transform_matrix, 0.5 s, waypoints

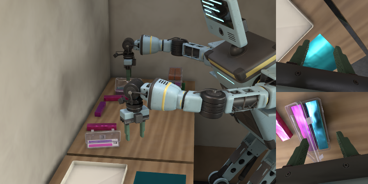R 453 -703 105, -1 1 -100, -37 -93 0, 62. L 657 166 158, -1 1 -100, -99 -17 1, 55. Base. Camera 1060 1621 950, -26 -89 -37, -96 28 0
right matrix: 0.930 -0.367 -0.007 0.453 -0.367 -0.930 0.005 -0.703 -0.008 -0.002 -1.000 0.105; gripper: 0.062
left matrix: 0.172 -0.985 -0.007 0.657 -0.985 -0.172 0.008 0.166 -0.009 0.006 -1.000 0.158; gripper: 0.055
base: 0.000 0.000 0.000

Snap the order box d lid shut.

right matrix: 0.930 -0.367 -0.007 0.440 -0.367 -0.930 0.002 -0.736 -0.007 0.001 -1.000 0.059
left matrix: 0.172 -0.985 -0.008 0.657 -0.985 -0.172 0.008 0.166 -0.009 0.006 -1.000 0.158
